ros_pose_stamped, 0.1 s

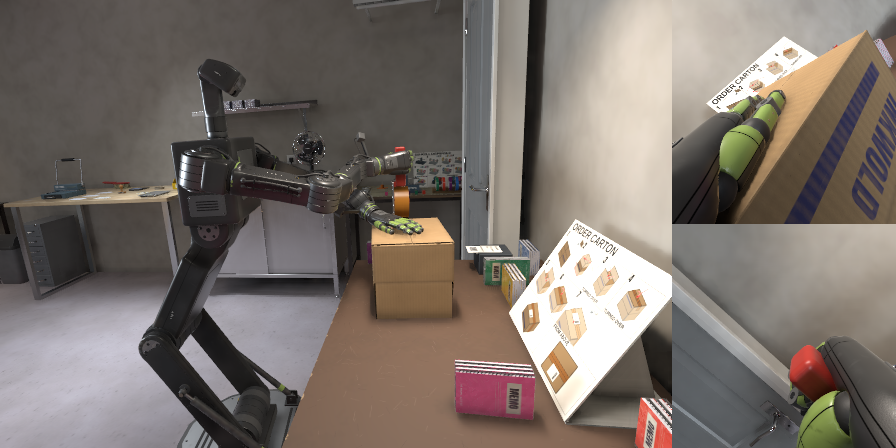R 621 204 417, 48 88 -2, 87 -48 13, 60, tips 15 -35 108, 21 41 64, 5 39 65, -9 33 62, -20 32 63. L 543 -50 160, 30 -35 -89, -59 67 -46, 29, tips 55 -104 74, 27 -143 97, 4 -153 102, -18 -145 97, -40 -123 85. Base. Camera 452 -1225 528, -7 97 -23, 100 5 -7
right_pose: {position: {x: 0.6208, y: 0.2042, z: 0.4165}, orientation: {x: -0.590, y: -0.402, z: -0.625, w: 0.317}}
right_gripper: {position: 0.0600}
right_thumb: {thumb_x: 0.0153, thumb_y: -0.0351, thumb_z: 0.1077}
right_index: {index_x: 0.0208, index_y: 0.0407, index_z: 0.0644}
right_middle: {middle_x: 0.0051, middle_y: 0.0392, middle_z: 0.0648}
right_ring: {ring_x: -0.0094, ring_y: 0.0334, ring_z: 0.0624}
right_little: {little_x: -0.0199, little_y: 0.0315, little_z: 0.0629}
left_pose: {position: {x: 0.5430, y: -0.0500, z: 0.1599}, orientation: {x: -0.342, y: 0.909, z: -0.224, w: 0.081}}
left_gripper: {position: 0.0293}
left_thumb: {thumb_x: 0.0554, thumb_y: -0.1040, thumb_z: 0.0743}
left_index: {index_x: 0.0272, index_y: -0.1433, index_z: 0.0967}
left_middle: {middle_x: 0.0041, middle_y: -0.1534, middle_z: 0.1020}
left_ring: {ring_x: -0.0175, ring_y: -0.1454, ring_z: 0.0974}
left_little: {little_x: -0.0398, little_y: -0.1226, little_z: 0.0848}
base: {forward: 0.0000, left: 0.0000, turn_left: 0.000}

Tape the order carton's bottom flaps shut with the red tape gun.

right_pose: {position: {x: 0.6214, y: 0.1847, z: 0.4154}, orientation: {x: -0.594, y: -0.406, z: -0.620, w: 0.312}}
right_gripper: {position: 0.0630}
right_thumb: {thumb_x: 0.0153, thumb_y: -0.0350, thumb_z: 0.1077}
right_index: {index_x: 0.0211, index_y: 0.0430, index_z: 0.0619}
right_middle: {middle_x: 0.0050, middle_y: 0.0413, middle_z: 0.0620}
right_ring: {ring_x: -0.0102, ring_y: 0.0368, ring_z: 0.0582}
right_little: {little_x: -0.0186, little_y: 0.0318, little_z: 0.0617}
left_pose: {position: {x: 0.5425, y: -0.0467, z: 0.1476}, orientation: {x: -0.344, y: 0.911, z: -0.212, w: 0.080}}
left_gripper: {position: 0.0272}
left_thumb: {thumb_x: 0.0557, thumb_y: -0.1034, thumb_z: 0.0753}
left_index: {index_x: 0.0280, index_y: -0.1414, index_z: 0.0981}
left_middle: {middle_x: 0.0024, middle_y: -0.1503, middle_z: 0.1053}
left_ring: {ring_x: -0.0168, ring_y: -0.1420, ring_z: 0.1007}
left_little: {little_x: -0.0397, little_y: -0.1226, little_z: 0.0848}
base: {forward: -0.0001, left: 0.0000, turn_left: 0.000}
